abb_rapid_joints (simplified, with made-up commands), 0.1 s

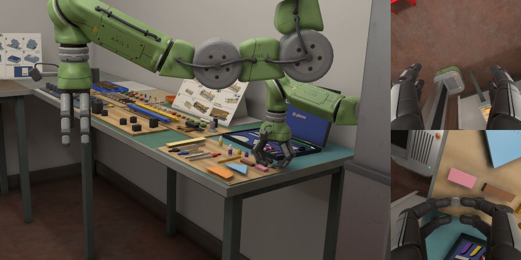R joints -14 -14 25 89 137 124 126, 404 -114 -4, 0 0 -100, 91 43 0, 15, tips 18 -16 130, 18 16 130, -18 14 129, -18 -16 130. L joints 54 -18 88 45 114 155 -143, 320 531 217, 0 0 -100, 92 -38 0, 126, tips 18 74 147, 18 -74 147, -18 -74 147, -18 74 147. Torso joints 772. Base. Camera -636 862 495, 80 -53 -26, -54 -84 3
T_ROB_R: MoveAbsJ [-14.3,-14.0,24.6,89.3,137.2,123.7,126.1], v10, fine, tool0;
T_ROB_R: g_MoveTo 15.5;
T_ROB_R: Set_thumb [18.3,-15.9,129.6];
T_ROB_R: Set_index [18.4,15.5,129.8];
T_ROB_R: Set_middle [-18.4,13.8,129.4];
T_ROB_R: Set_ring [-18.4,-15.6,130.3];
T_ROB_L: MoveAbsJ [54.4,-17.9,88.4,44.8,113.8,155.0,-142.9], v10, fine, tool0;
T_ROB_L: g_MoveTo 126.1;
T_ROB_L: Set_thumb [18.4,74.0,146.6];
T_ROB_L: Set_index [18.4,-74.1,146.5];
T_ROB_L: Set_middle [-18.4,-74.1,146.5];
T_ROB_L: Set_ring [-18.4,74.1,146.5];
Set_torso [772.2];
Set_base [0.0,0.0,0.0];

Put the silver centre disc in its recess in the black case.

T_ROB_R: MoveAbsJ [-14.4,-14.2,24.8,89.4,136.8,124.2,125.9], v10, fine, tool0;
T_ROB_R: g_MoveTo 12.9;
T_ROB_R: Set_thumb [18.3,-15.4,129.2];
T_ROB_R: Set_index [18.4,14.1,129.4];
T_ROB_R: Set_middle [-18.4,12.9,129.4];
T_ROB_R: Set_ring [-18.4,-13.4,129.0];
Set_base [-0.1,0.1,0.0];
